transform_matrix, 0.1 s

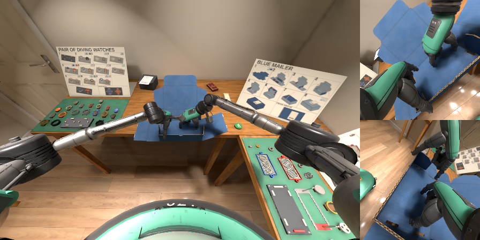R 509 -49 898, 1 -3 -100, 6 100 -3, 52, tips 15 1 124, 15 93 125, 6 44 74, -10 40 66, -21 39 59. L 472 66 943, -6 1 -100, -98 17 6, 73, tips 15 13 122, 16 -106 124, 6 -43 74, -10 -40 66, -21 -39 59. Base. Head 0 48. Camera 82 0 1449, 66 0 -75, 0 -100 0
right matrix: -0.998 0.063 0.009 0.509 0.062 0.998 -0.033 -0.049 -0.011 -0.032 -0.999 0.898; gripper: 0.052; thumb: 0.015 0.001 0.124; index: 0.015 0.093 0.125; middle: 0.006 0.044 0.074; ring: -0.010 0.040 0.066; little: -0.021 0.039 0.059
left matrix: -0.168 -0.984 -0.063 0.472 -0.986 0.168 0.010 0.066 0.001 0.064 -0.998 0.943; gripper: 0.073; thumb: 0.015 0.013 0.122; index: 0.016 -0.106 0.124; middle: 0.006 -0.043 0.074; ring: -0.010 -0.040 0.066; little: -0.021 -0.039 0.059
base: 0.000 0.000 0.000
head: 0.001 0.838

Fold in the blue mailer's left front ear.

right matrix: -0.998 0.069 0.004 0.510 0.069 0.996 -0.057 -0.052 -0.008 -0.057 -0.998 0.890; gripper: 0.051; thumb: 0.015 0.002 0.124; index: 0.015 0.092 0.125
left matrix: -0.308 -0.951 -0.019 0.474 -0.951 0.308 0.008 0.076 -0.001 0.021 -1.000 0.976; gripper: 0.072; thumb: 0.015 0.012 0.123; index: 0.015 -0.106 0.124; middle: 0.007 -0.043 0.074; little: -0.020 -0.039 0.060
